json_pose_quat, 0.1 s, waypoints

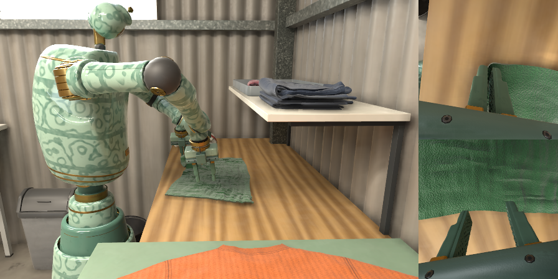R 457 -132 838, 14 16 -98, 99 -9 13, 46. L 355 336 787, 5 30 -95, 100 -2 4, 5. Base. Camera 441 -1188 1229, 3 97 -23, 100 -3 0
{"right": {"position": [0.457, -0.132, 0.838], "rotation": [0.013, -0.729, -0.676, -0.107], "gripper": 0.046}, "left": {"position": [0.355, 0.336, 0.787], "rotation": [0.093, -0.705, -0.692, -0.124], "gripper": 0.005}, "base": [0.000, 0.000, 0.000]}

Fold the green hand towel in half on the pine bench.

{"right": {"position": [0.400, -0.115, 0.833], "rotation": [0.004, -0.742, -0.666, -0.078]}, "left": {"rotation": [0.094, -0.704, -0.693, -0.125], "gripper": 0.000}, "base": [-0.001, -0.001, 0.000]}
